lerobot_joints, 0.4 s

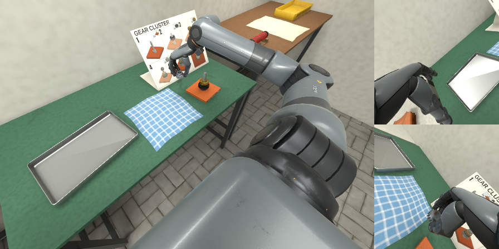R joints 18 77 -9 101 89 -64 -15, 580 -406 973, 1 0 -100, 85 53 1, 30, tips 16 22 123, 26 69 125, 6 69 125, -14 63 121. L joints 105 108 -82 125 -87 70 -137, 460 232 1134, 0 0 -100, -100 0 0, 96, tips 17 13 122, 29 -106 123, 6 -107 125, -18 -107 121. Torso joints 631. Base. Camera 106 -48 1377, 46 -39 -80, -65 -76 0
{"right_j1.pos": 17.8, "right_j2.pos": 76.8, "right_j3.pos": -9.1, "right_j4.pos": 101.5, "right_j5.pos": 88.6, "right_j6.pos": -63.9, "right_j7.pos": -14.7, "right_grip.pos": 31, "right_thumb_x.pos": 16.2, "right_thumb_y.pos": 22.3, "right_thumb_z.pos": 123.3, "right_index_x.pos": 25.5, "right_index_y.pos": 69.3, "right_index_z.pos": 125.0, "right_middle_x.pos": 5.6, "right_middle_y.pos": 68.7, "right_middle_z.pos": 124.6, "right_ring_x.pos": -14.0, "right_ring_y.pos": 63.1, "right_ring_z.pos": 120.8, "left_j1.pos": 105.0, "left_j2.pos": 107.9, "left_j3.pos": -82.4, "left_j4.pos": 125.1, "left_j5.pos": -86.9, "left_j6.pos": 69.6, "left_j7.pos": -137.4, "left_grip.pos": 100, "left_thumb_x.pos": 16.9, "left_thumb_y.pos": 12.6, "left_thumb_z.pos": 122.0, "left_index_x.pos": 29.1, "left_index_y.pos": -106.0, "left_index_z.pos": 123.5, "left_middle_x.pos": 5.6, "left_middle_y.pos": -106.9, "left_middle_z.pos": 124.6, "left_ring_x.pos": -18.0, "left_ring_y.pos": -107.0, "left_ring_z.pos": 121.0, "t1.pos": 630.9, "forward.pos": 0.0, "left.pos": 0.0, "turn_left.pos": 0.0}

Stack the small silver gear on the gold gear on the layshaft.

{"right_j1.pos": 14.1, "right_j2.pos": 79.2, "right_j3.pos": -1.7, "right_j4.pos": 89.4, "right_j5.pos": 96.4, "right_j6.pos": -68.3, "right_j7.pos": -28.5, "right_grip.pos": 16, "right_thumb_x.pos": 18.4, "right_thumb_y.pos": 37.6, "right_thumb_z.pos": 120.2, "right_index_x.pos": 24.6, "right_index_y.pos": 59.1, "right_index_z.pos": 122.7, "right_middle_x.pos": 5.6, "right_middle_y.pos": 63.6, "right_middle_z.pos": 123.1, "right_ring_x.pos": -14.2, "right_ring_y.pos": 63.0, "right_ring_z.pos": 120.8, "left_j1.pos": 105.0, "left_j2.pos": 107.8, "left_j3.pos": -82.4, "left_j4.pos": 125.1, "left_j5.pos": -86.9, "left_j6.pos": 69.6, "left_j7.pos": -137.4, "left_grip.pos": 100, "left_thumb_x.pos": 16.9, "left_thumb_y.pos": 12.6, "left_thumb_z.pos": 122.0, "left_index_x.pos": 29.1, "left_index_y.pos": -106.0, "left_index_z.pos": 123.5, "left_middle_x.pos": 5.6, "left_middle_y.pos": -106.9, "left_middle_z.pos": 124.6, "left_ring_x.pos": -18.0, "left_ring_y.pos": -107.0, "left_ring_z.pos": 121.0, "t1.pos": 630.9, "forward.pos": 0.0, "left.pos": 0.0, "turn_left.pos": 0.0}
